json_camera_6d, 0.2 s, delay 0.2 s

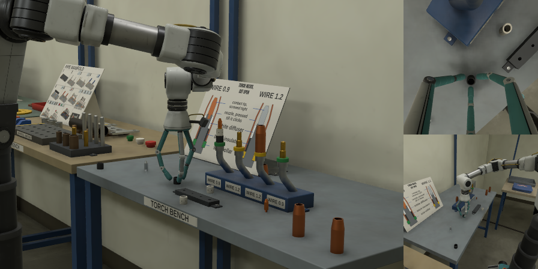R -73 127 2002, -1 99 17, -70 12 -70, 32, tips 0 -22 199, 19 11 200, -19 11 200. Base. Camera 482, 1 -99 -17
{"arm": {"position": [-0.073, 0.127, 2.002], "rotation": [0.712, 0.124, -0.691, -0.702, 0.116, -0.703], "gripper": 0.032, "thumb": [0.000, -0.022, 0.199], "index": [0.019, 0.011, 0.200], "middle": [-0.019, 0.011, 0.200]}, "base": [0.000, 0.000, 0.000]}

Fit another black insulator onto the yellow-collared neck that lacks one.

{"arm": {"position": [-0.073, 0.133, 2.003], "rotation": [0.712, 0.124, -0.691, -0.702, 0.117, -0.702], "gripper": 0.031, "thumb": [0.000, -0.021, 0.199], "index": [0.018, 0.010, 0.200], "middle": [-0.018, 0.010, 0.200]}, "base": [0.000, 0.000, 0.000]}
